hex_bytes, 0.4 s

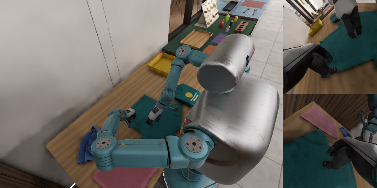R 29 856 495, 0 100 0, -86 0 -52, 29, tips 15 25 125, 21 68 125, 4 69 125. L -127 854 517, 0 100 -1, -45 -1 -89, 29, tips 15 -25 124, 21 -69 125, 4 -69 125. Base. Camera 1719, -5 75 66, 100 7 0

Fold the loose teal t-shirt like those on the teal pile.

8D1A578198067F97F0B3D8008008008008008008008008006597B98158087FF90EB41800800800800800800800800800800800800
